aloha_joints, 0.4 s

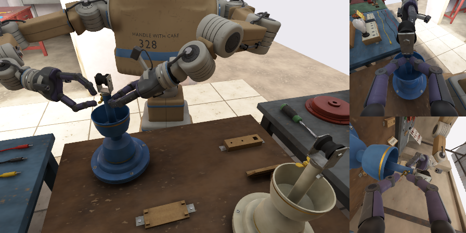R joints 63 71 -66 107 -18 39 55, 431 -192 993, 23 96 -14, -20 19 96, 13, tips 0 -25 146, 0 4 145. L joints 93 2 -77 57 -53 34 147, 448 -129 986, -17 -86 -49, -98 19 -1, 5, tips 0 11 146, 0 -11 146. Torso joints 394. Base. Camera 889 9 1263, -79 3 -61, 4 100 1
[1.625, 0.033, -1.349, 0.995, -0.921, 0.589, 2.563, 0.04, 0.000, 0.011, 0.146, 0.000, -0.011, 0.146, 1.108, 1.232, -1.155, 1.862, -0.311, 0.687, 0.967, 0.10, 0.000, -0.025, 0.146, 0.000, 0.004, 0.145, 0.394, 0.000, 0.000, 0.000]

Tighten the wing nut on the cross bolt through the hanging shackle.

[1.627, 0.033, -1.348, 0.995, -0.922, 0.590, 2.564, 0.00, 0.000, 0.000, 0.142, 0.000, 0.008, 0.137, 1.188, 1.260, -1.298, 1.889, -0.227, 0.681, 0.029, 0.10, 0.000, -0.025, 0.146, 0.000, 0.004, 0.144, 0.393, 0.000, 0.000, 0.000]
